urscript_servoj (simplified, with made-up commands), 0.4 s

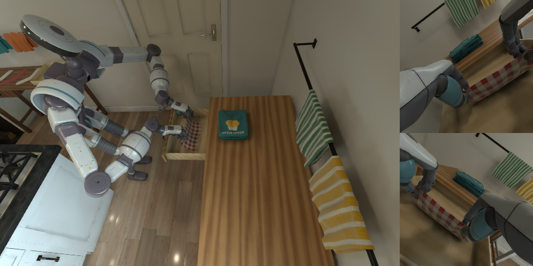R joints 76 51 -82 124 5 -67 80, 646 -113 776, 25 4 -97, 96 11 25, 2, tips 22 46 152, 30 70 154, 6 68 154. L joints 84 47 -91 120 3 -68 85, 665 79 764, 27 -3 -96, -95 12 -27, 1, tips 21 -49 152, 29 -70 154, 5 -70 154. Torso joints 435. Base. Camera 958 -869 1886, -14 58 -81, 99 7 -12
right: servoj([1.3307, 0.8958, -1.4242, 2.1657, 0.0807, -1.1776, 1.3914])
right: rq_move(251)
right: set_thumb([0.022, 0.046, 0.152])
right: set_index([0.030, 0.070, 0.154])
right: set_middle([0.006, 0.068, 0.154])
left: servoj([1.4693, 0.8128, -1.5943, 2.0966, 0.0576, -1.1844, 1.4922])
left: rq_move(253)
left: set_thumb([0.021, -0.049, 0.152])
left: set_index([0.029, -0.070, 0.154])
left: set_middle([0.005, -0.070, 0.154])
set_torso([0.435])
set_base([0.000, 0.000, 0.0000])

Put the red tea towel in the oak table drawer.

right: servoj([1.2982, 0.8948, -1.4563, 2.1646, 0.0565, -1.1805, 1.4136])
right: rq_move(255)
right: set_thumb([0.024, 0.063, 0.146])
right: set_index([0.029, 0.058, 0.150])
right: set_middle([0.007, 0.064, 0.152])
left: servoj([1.4323, 0.8098, -1.6044, 2.0954, 0.0595, -1.1888, 1.4954])
left: rq_move(254)
left: set_thumb([0.023, -0.064, 0.147])
left: set_index([0.029, -0.060, 0.151])
left: set_middle([0.006, -0.065, 0.152])
set_torso([0.437])
set_base([0.000, 0.000, 0.0001])
